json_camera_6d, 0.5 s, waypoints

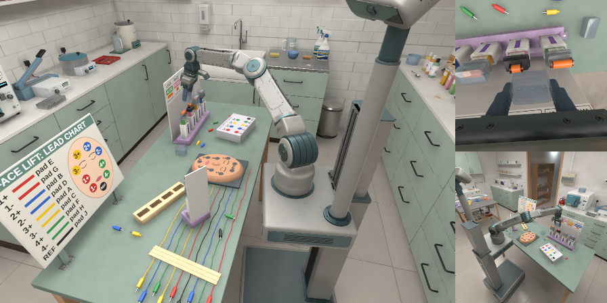R -213 -291 1427, -23 75 61, -28 55 -78, 56. Base. Camera 831, -1 -81 -58
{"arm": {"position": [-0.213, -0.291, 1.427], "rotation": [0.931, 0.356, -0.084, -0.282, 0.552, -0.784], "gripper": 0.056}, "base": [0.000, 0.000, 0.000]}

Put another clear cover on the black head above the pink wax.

{"arm": {"position": [-0.208, -0.288, 1.465], "rotation": [0.935, 0.348, -0.069, -0.267, 0.563, -0.782], "gripper": 0.046}, "base": [0.000, 0.000, 0.001]}
